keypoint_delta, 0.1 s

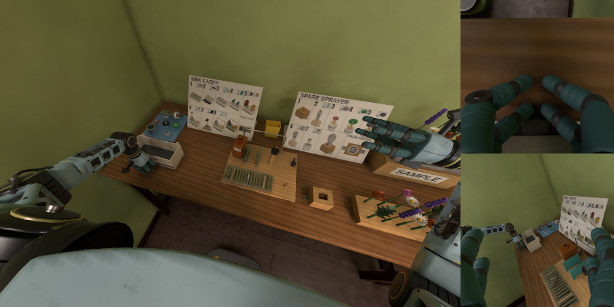R 348 276 275, -84 7 54, 52 41 75, 112, tips 19 -66 131, 19 66 131, -19 66 131, -19 -66 131. L -421 678 403, 0 100 0, -96 0 29, 9, tips 19 13 131, 19 -12 131, -19 -12 131, -19 12 131. Base. Camera 697, 0 80 60, 100 0 0

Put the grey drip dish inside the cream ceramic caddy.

R501500501 L498491495496501502505501499t500500500i500500500m500500500r500500500 B500500500
